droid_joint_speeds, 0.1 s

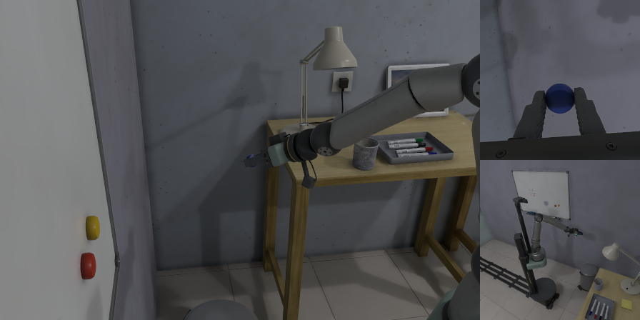R joints -29 11 -25 121 -30 -12 39, 628 71 262, 86 13 -50, -7 99 13, 31. Torso joints 487. Base. Camera -45 881 824, 59 -66 -47, -74 -67 1

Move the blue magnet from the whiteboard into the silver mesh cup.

[0.72, 0.06, 0.37, -0.11, -0.47, 0.32, 0.48, 1.00, 0.000, 0.000, 0.000, 0.00]
